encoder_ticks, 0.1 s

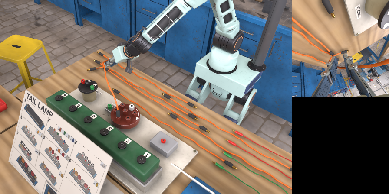R joints 1 27 -32 116 -58 29 -50, 413 -396 98, 2 -70 -71, 95 -20 23, 21. Torso joints 303. Base. Camera 1143 438 905, -57 -47 -68, -65 76 2
2061,2355,1688,3372,1385,2380,1475,21,303,0,0,2048

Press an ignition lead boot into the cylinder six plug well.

2114,2395,1705,3362,1345,2345,1347,21,303,0,0,2048
